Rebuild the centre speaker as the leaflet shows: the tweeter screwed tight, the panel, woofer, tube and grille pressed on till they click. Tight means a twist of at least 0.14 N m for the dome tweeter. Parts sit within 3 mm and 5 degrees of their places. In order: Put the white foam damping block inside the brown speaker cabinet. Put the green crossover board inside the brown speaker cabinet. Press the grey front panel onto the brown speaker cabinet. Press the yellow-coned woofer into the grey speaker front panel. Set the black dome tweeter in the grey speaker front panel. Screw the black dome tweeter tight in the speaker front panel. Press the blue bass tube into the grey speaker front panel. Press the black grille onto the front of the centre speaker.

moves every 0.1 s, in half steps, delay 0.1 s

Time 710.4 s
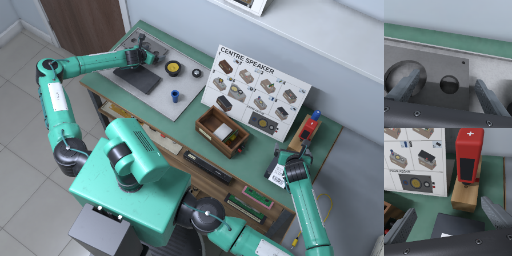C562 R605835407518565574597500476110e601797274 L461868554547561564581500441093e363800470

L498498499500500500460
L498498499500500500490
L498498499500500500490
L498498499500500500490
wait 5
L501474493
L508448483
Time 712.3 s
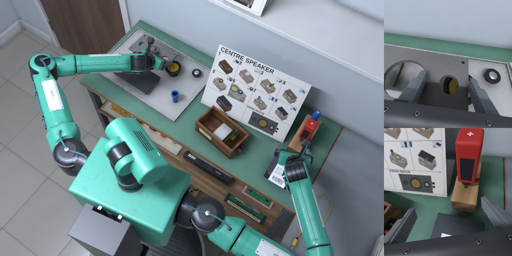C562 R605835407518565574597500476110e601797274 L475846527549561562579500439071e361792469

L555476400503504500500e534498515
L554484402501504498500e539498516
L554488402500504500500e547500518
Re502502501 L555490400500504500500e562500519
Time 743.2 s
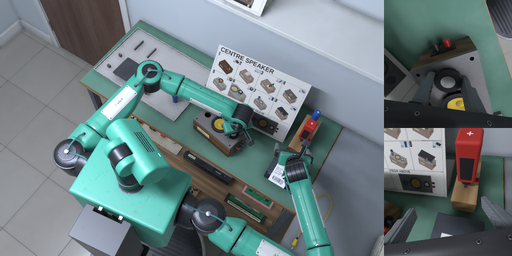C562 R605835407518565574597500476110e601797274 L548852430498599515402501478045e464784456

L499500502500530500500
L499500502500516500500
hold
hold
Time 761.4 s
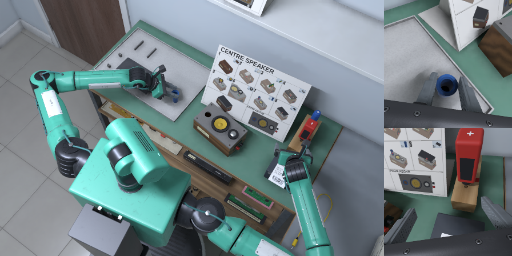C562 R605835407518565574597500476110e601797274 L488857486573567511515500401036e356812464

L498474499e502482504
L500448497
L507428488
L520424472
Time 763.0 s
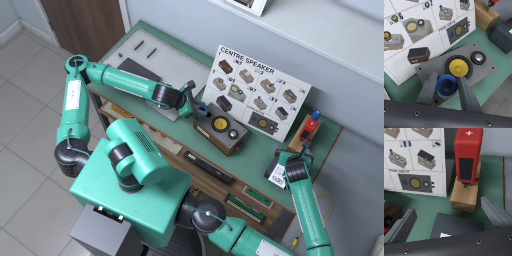C562 R606835407518565574597500476110e601797274 L518830448573567511515501401036e391803477

hold
hold
L500500497
L498500499
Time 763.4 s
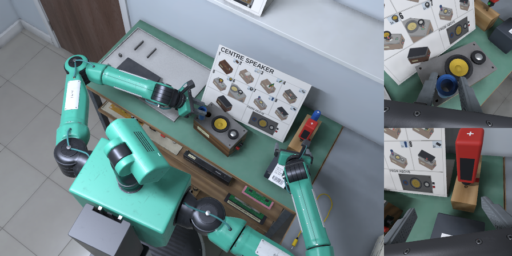C562 R605835407518565574597500476110e601797274 L517830448574567511515500401036e391803477

hold
hold
hold
L518508519
L534516538
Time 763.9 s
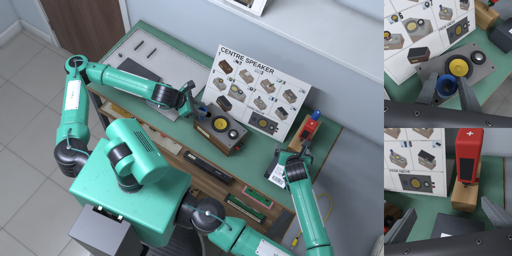C562 R605835407518565574597500476110e601797274 L517830448574567511514500401036e391804477

L532522536
L520522524
L508520509501498498500
L500518503
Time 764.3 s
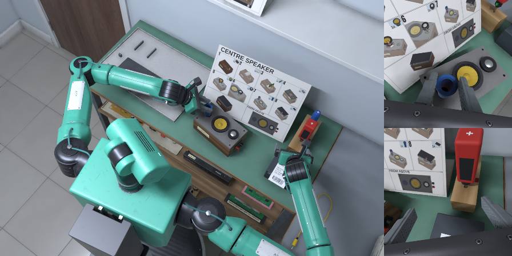C562 R606835407518565574597500476110e601797274 L524835454573567511514500401036e395806477

L498512499
hold
hold
L496498499
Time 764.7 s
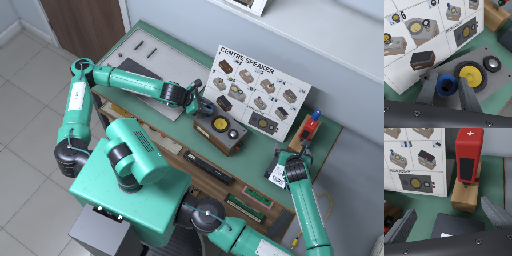C562 R605835407518565574597500476110e601797274 L524838455574567512515500401036e395809476

L496500499500500500490
L496516499e498504499
L497532497
L498540499
L498542499
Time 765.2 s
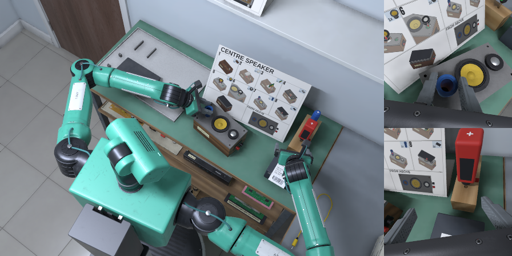C562 R605835407518564574597500476110e601796274 L524841455573567512515500401036e395810476

L498534499
L496528499
L496520499
L496516499
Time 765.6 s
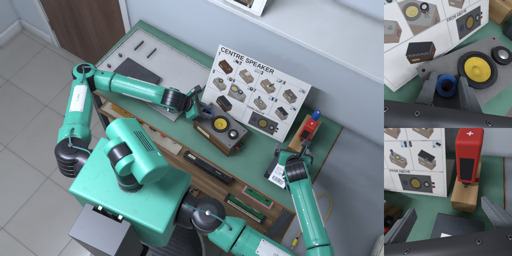C562 R605835407518565574597500476110e601796274 L524849455574567512515500401036e395815475

L497514497
hold
hold
L497504497
L497496497
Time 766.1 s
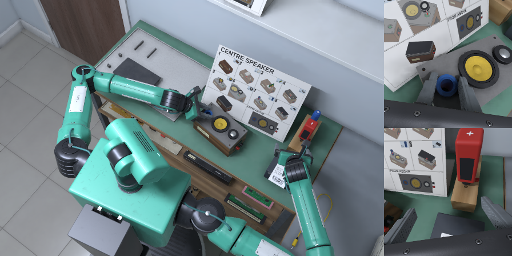C562 R605835407518564574597500476110e601796274 L524849455575565512515501401036e394816475

L497494497
Le503490503
hold
hold
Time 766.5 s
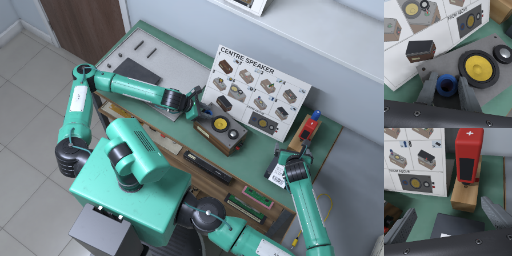C562 R605835407518565574597500476110e601797274 L524849455573567512515500401036e395815475

L497494497498500499515
L497494497498500499510
L496496499500500500500
hold
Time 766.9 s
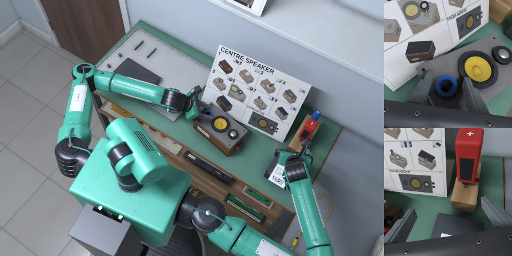C562 R605835407518565574597500476110e601796274 L524849455574567511515500401046e395815475

hold
L498500499
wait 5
L496498499
hold
hold
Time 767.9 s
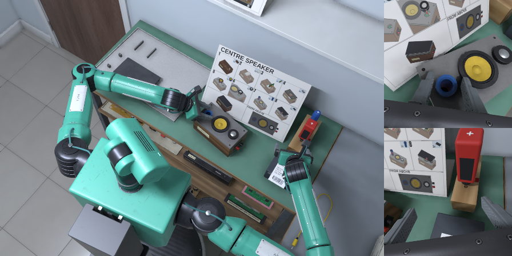C562 R605835407518565574597500476110e601796274 L524849455573567511515500401046e395815475

hold
R468496530497504500460 L473480514501496498500
R438496561493506502460 L446466531501490498487
R417496577492506501460 L420468551498486499500e419478492
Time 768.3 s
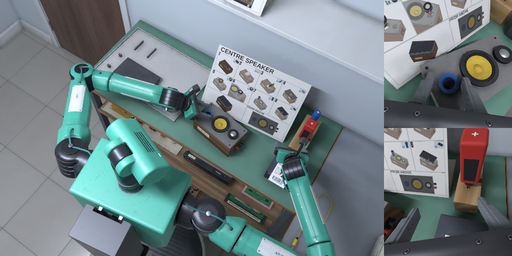C562 R602835411519566573597500475087e603796277 L521846457574566513517501402046e393814475

R417498574492508501460 L408482560498484499462e407480484
R417498571490508502460 L403490560501482498500e402482478
R416500569490506502463 L402494557501480498500
R416504566490506502500e519480652 L403498560500480500500
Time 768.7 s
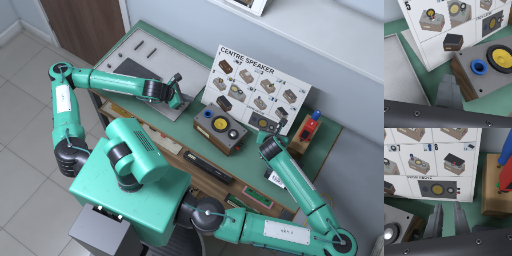C562 R585835427521571567595500470007e614793303 L503843469572566522529500404000e374810472

R413506563490508502500e509478651 L403500560500482500500
R413504563490508502500e494482657 L401500562501482498500
R411506562490508502500e485482650 L401502559501482498500
R410508561492506504500 L401502559500482500500
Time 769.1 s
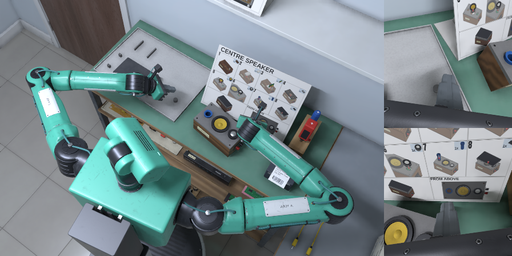C562 R568836441523576561594500465000e616789335 L483843482569565532542500409000e354807464

R411508559492506504500 L401506559500480500500e427488451
R409506558492506504500 L403502560501480498500e435482450
R408510557490508502500 L402508557501482498500e441486449
R408512557490508502500 L402510557502482501500e448488453
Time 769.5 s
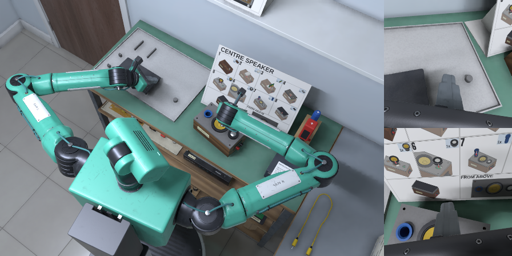C562 R549839455524580555592500460000e609786364 L463844495564565541554500416000e338805454

R408510557492506504500 L403510560502480501500e456486456
R409512552493506505500 L404508559501480498500
R409512552493508505500 L402510557501482498500
R407514551492508504500 L404512556500482500500
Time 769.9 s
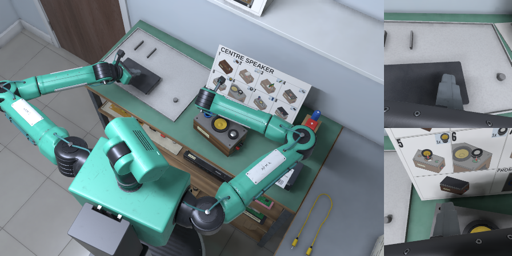C562 R530842467524584548589500455000e595786388 L443847508559564550565500424000e327802444

R406512550492506504500 L405514557502482501500
R407514548492506504500 L405516557502480501500
R405514547492506507500e409510568 L404516556502480501500
R405516544492506507500 L406518555501480498500
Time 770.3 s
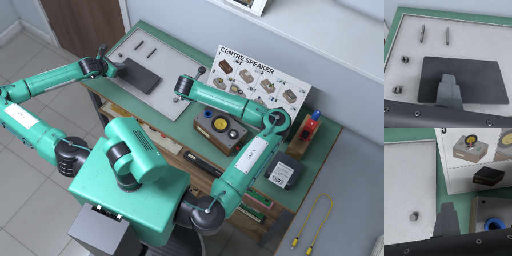C562 R510845479524588541587499450000e578789406 L423851521551564557575500433000e321800436

R405514544493506505500 L413518551501482498500
R404518543493508505500 L444512532
R402518542493508505500 L478500511502496501500
R401520536493506505500
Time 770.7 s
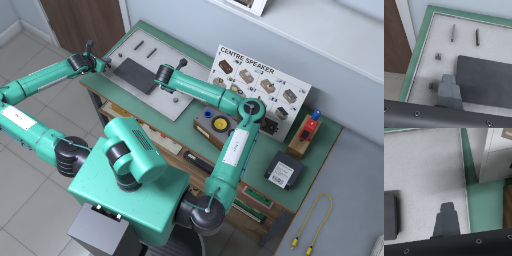C562 R489849489523591534584499446000e557791418 L408854531546563562581500441000e318799432

R401518536493506505500
R401520533494506508500
R405522529495506506500
R439512518497504503500
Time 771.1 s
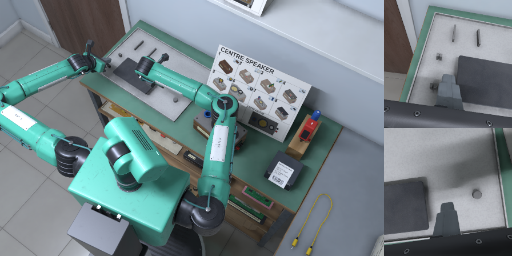C562 R469854497520594527581499442000e534796425 L408854531545563563581500441000e318799432

hold
hold
R505498497
hold
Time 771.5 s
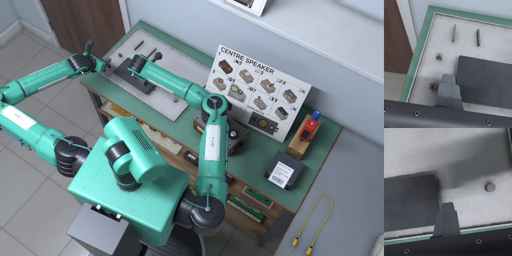C562 R464855499520594526581499441000e525797427 L408854530545563563581500441000e318799432

hold
R503498497
L504498495
R505498497
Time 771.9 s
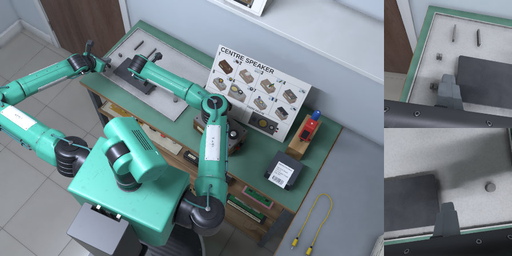C562 R464855499520594527581499441000e526797427 L408854531545563563581500441000e318799432

hold
hold
hold
R501526506500502500500 L516520515
R500552516 L530542532
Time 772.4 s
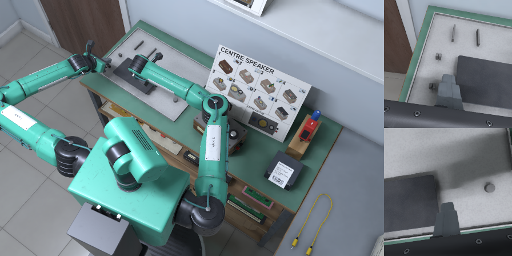C562 R464855499520594527581500441000e526797427 L408854530545563563581500441000e318799432

R502560517500502500500 L535552533e538522551
R503550513 L525544526
R503538505502502501500 L516534515
R503528500 L511530506
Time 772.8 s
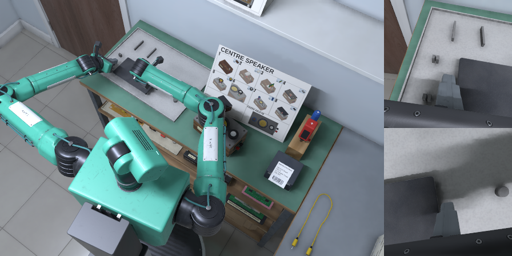C562 R464866502521594526580499440000e522804427 L414863537545564562581500441000e324803440

R503516497 L504518501
R501504498
hold
hold
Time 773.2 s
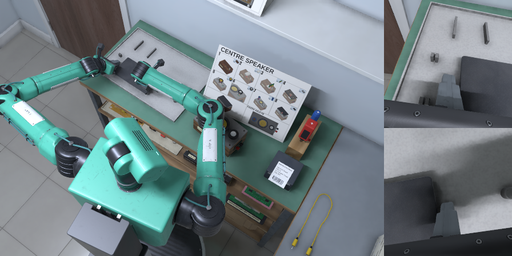C562 R465871502520594526579500439000e522806426 L415868538545563563581500441000e326805442

hold
hold
R503498497 L503496497
hold
R503496497
L503496497
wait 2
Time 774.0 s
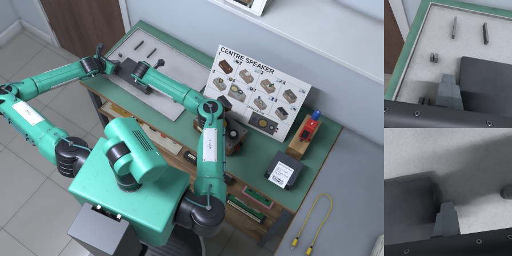C562 R465870502520594526579500439000e522806426 L415868538545563563581500441000e326805442

R497498500 L505498494
R495498503 L509498492
R492498504 L512498492
R490498502 L509498492
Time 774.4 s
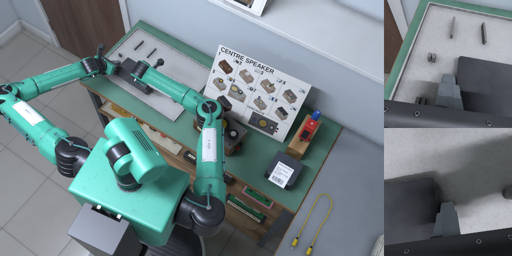C562 R464870503520594526579500439000e521806426 L417868538546563563581500441000e326805442

R492498504 L510498490
R493498502 L509498492
R493498502 L512498492
hold
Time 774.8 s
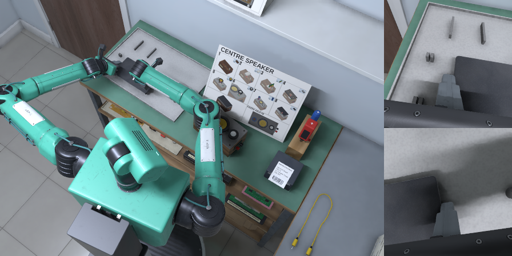C562 R463870504521594526579499439000e519806426 L417868537545563563581501442000e326806442

hold
hold
R494474498 L513474490
R499450494 L517448485
R519430474 L539430467
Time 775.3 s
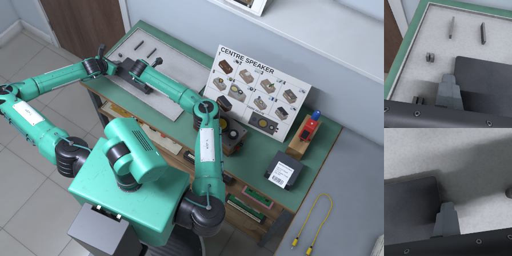C562 R463869504521594525579499439000e518805427 L417867537544564563581501442000e326805442

R542428451500502503500 L564428449498506499500
R562432437500504503500 L583432436
R568440432 L591438429500508497500
R570450426500502503500 L593450423500508497500
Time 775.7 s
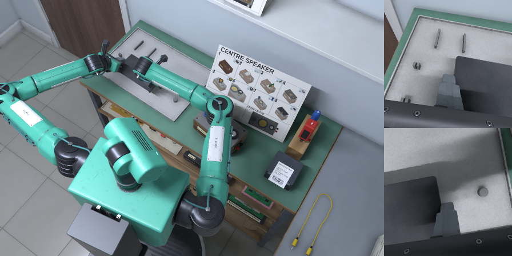C562 R471856496522594526578499437000e533798426 L426853530544564563581501441000e326803442

R572456424500504503500 L594456422500508497500e527500530
R574464424500504503500 L597462421500508497500e535504536
R577468424500504503500 L598468420500508497500e541506541
R577474421499504502500 L599478418500508497500e550512546
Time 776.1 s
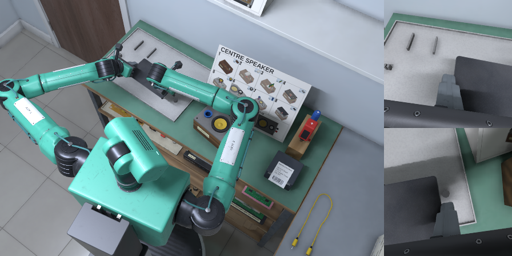C562 R487847480522594525576499435000e554792420 L443844515546564561579501439000e331803447

R578478419499504502500 L601480417500508497500e558514549
R578484419500504503500 L599484415500508497500e567518551
R580488420500504503500 L600486414500508497500e575522553
R580492420 L599490415500508497500e581524553
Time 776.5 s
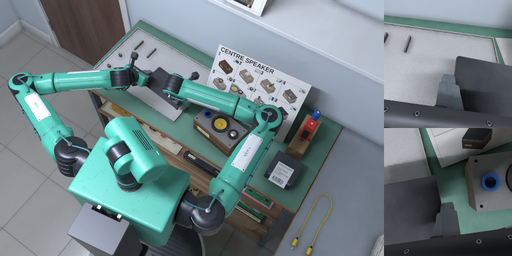C562 R503843463523594525574499433000e573790409 L461840500548564560577501436000e342806457

R578496422500504503500 L599496415500508497500e594520553
R578500422500504503500 L599500415500508497500
R580502420500504503500 L600502414500508497500
R578506419 L600506414498508499500
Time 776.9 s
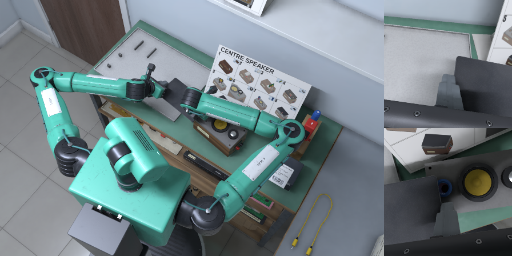C562 R520842447524594524572499431000e590790394 L479840485550564559575502434000e360810467

R572508424500502503500e566504409 L594508419498508499500e613526532
R543506453500502503500 L562506442e575512519
hold
L507498488498504496500
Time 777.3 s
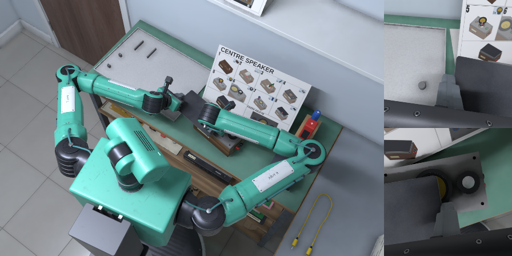C562 R535844432524594523570499429000e603791377 L495841471551564557574502432000e380814473

R489496504
hold
hold
R511498496 L524498480
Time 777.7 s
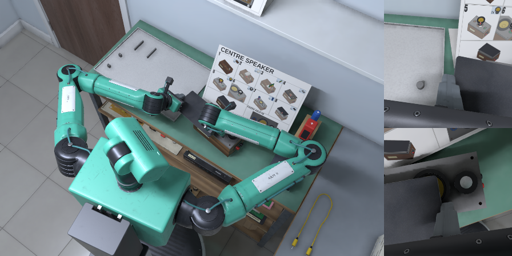C562 R535844432525594522570498429000e603791377 L495841471552564557573501432000e381814473

R533500488 L547502474
R549502483 L565504467
R556502481500498503500 L570504464
R553502481 L567504464497502497500e579510504
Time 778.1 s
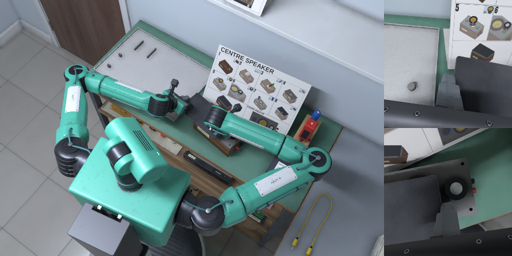C562 R542845429525594522570498429000e607792369 L502842469552564557573501432000e389816474

R551500482 L566504466e578506502
R538506487 L555508470
R525512492 L539514475
R507516498502496501500 L522516482
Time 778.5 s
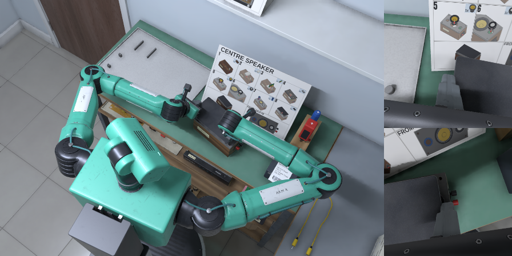C562 R554846425524595521570498429000e612793355 L514844464551564557574501433000e403818475

R496514502 L513516487
R492508507 L508510491
R494504508 L509506492
R497504510 L512508494
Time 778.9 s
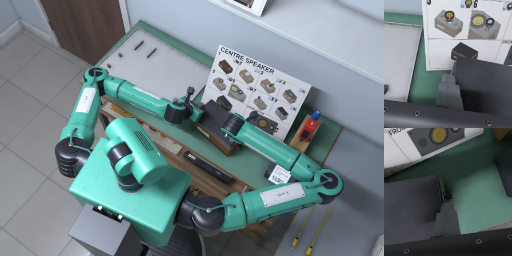C562 R557849424525594522571498430000e613794353 L516846463552564557574501433000e405820474

R497506513 L514508496
L511506493
R491504505 L507500488
R489500501 L504500485
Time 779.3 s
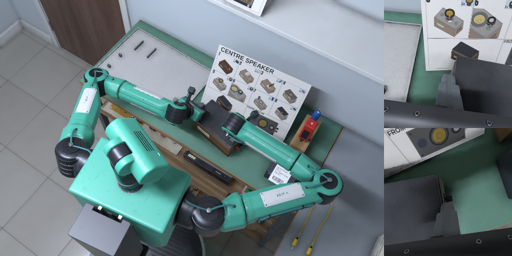C562 R557850425524595521571497430000e613795353 L517848464551564557574501432000e406820474

hold
hold
R489496504
hold
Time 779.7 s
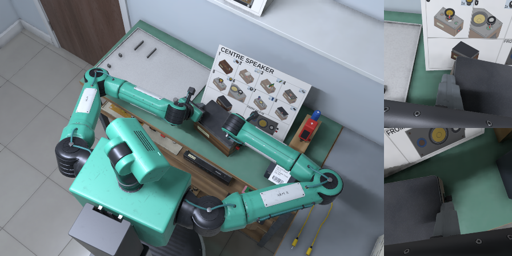C562 R557851425525595521571497429000e613795353 L517848464552564557574501433000e406821474

R491500505 L504502488
R491506505 L506508489
R491508505 L506510489
hold
L506512489
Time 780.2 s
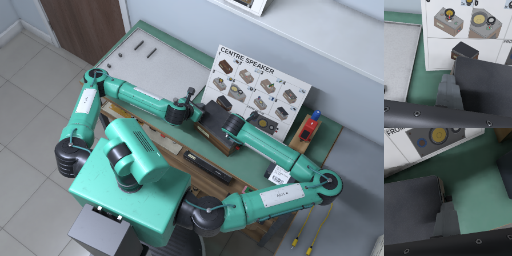C562 R557851425525594522571498429000e613795352 L517848464552563557574500433000e405821474

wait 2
R491504505 L506506489
R491498505 L506498489
R491496505 L506496489
hold
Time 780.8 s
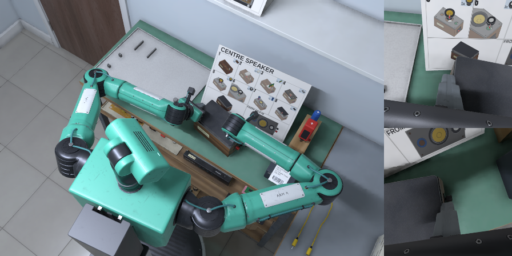C562 R557851425525594521571497429000e613795353 L517848464552564557574500432000e405821474

hold
R497494497e503490493 L498492496
R505490491 L489484501
R504466488 L483458499
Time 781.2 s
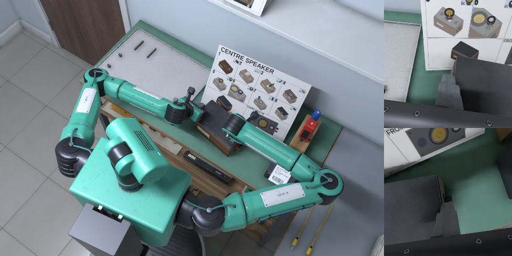C562 R558850424524595522571498430000e613795352 L516848464552564556573500432000e405821474

R501444486 L476436488e488464508
R495426481 L465424477e487456510
R491418472 L453420469e480454509
R491414467 L445420466
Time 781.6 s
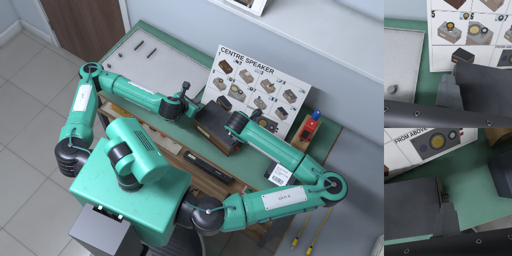C562 R558838421523595523571499430000e614790348 L511835461553564556573500431000e402814476

R491420470 L448424469
R494450479 L466452478
R496480492
hold
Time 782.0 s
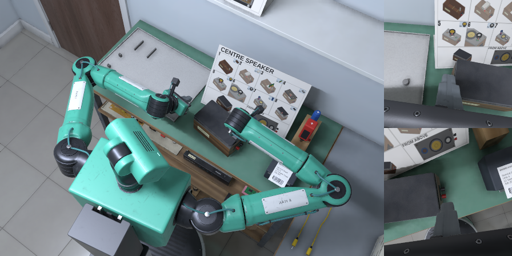C562 R556825416523595523572499430000e614784345 L502823456553564556573500431000e398806477

hold
hold
hold
R494498498 L494498498
